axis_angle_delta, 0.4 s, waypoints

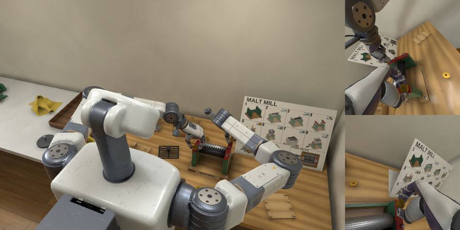R 656 -187 874, 0 1 -100, 88 -47 0, 18, tips 14 30 124, 23 63 125, 6 62 125, -10 43 56, -22 42 51. L 551 -39 874, 0 0 -100, -38 93 0, 17, tips 14 -31 124, 24 -63 125, 6 -63 125, -10 -43 56, -22 -42 51. Base. Camera -289 -301 1780, 71 31 -63, 38 -92 -3

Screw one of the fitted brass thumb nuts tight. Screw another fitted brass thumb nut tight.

right position: 0.1 0.0 0.0; rotation: 0.00 0.01 -1.00 35.6; gripper: 0.3; thumb: 0.1 1.8 -0.6; index: -0.1 -0.8 -0.3; middle: 0.0 -0.9 -0.4; ring: 0.0 0.0 0.0; little: 0.0 0.0 0.0
left position: 0.0 -0.1 0.1; rotation: 0.00 0.00 -1.00 35.3; gripper: 0.2; thumb: 0.2 -1.7 -0.5; index: -0.2 0.9 -0.3; middle: 0.0 0.7 -0.3; ring: 0.0 0.0 0.0; little: 0.0 0.0 0.0
base: 0.0 0.0 0.0
